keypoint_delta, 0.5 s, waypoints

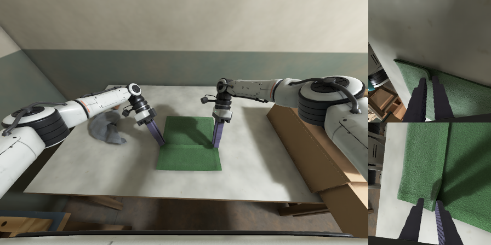R 147 498 309, -10 83 -55, 3 56 83, 24. L -107 498 316, 45 73 -51, 3 56 83, 12. Base. Head 0 49. Camera 1334, 0 75 66, 100 0 0

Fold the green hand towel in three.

R500489505500500498500507513 L502488505496515523495496488 B500500500
